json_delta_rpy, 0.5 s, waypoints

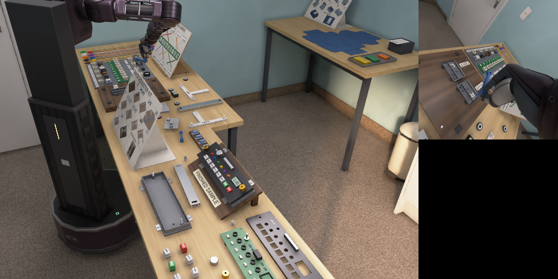R 340 -199 990, 0 0 -100, 42 91 0, 1, tips 12 29 104, 14 48 106, 5 37 55, -8 34 50, -17 32 46. Base. Camera -1245 -1212 1707, 77 32 -55, 38 -93 0

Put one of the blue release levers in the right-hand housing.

{"arm": {"position": {"x": 29.8, "y": 3.3, "z": -52.8}, "rotation": {"roll": -0.2, "pitch": 0.2, "yaw": 33.2}, "grip": 0.00, "thumb": {"thumb_x": 2.0, "thumb_y": 16.3, "thumb_z": -6.1}, "index": {"index_x": 2.6, "index_y": -16.5, "index_z": -7.4}, "middle": {"middle_x": -0.1, "middle_y": 0.0, "middle_z": -0.2}, "ring": {"ring_x": -0.1, "ring_y": 0.1, "ring_z": -0.4}, "little": {"little_x": 0.5, "little_y": -0.1, "little_z": 0.2}}}
